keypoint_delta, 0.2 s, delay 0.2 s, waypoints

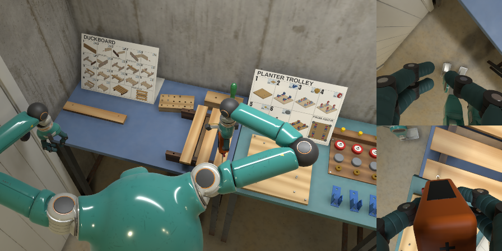R 137 1244 812, -2 100 1, -8 -1 100, 35, tips 0 -24 143, 12 28 146, -12 29 146. L -557 1267 816, 0 100 2, 90 -1 43, 12, tips 0 15 146, 12 -14 147, -12 -14 147. Base. Camera 1483, -1 81 59, 100 1 0

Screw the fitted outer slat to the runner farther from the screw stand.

R501511502499500510503502481t500534483i500469489m500469489 L500501502505499500497499496t500501500i500500500m500500500 B500500500
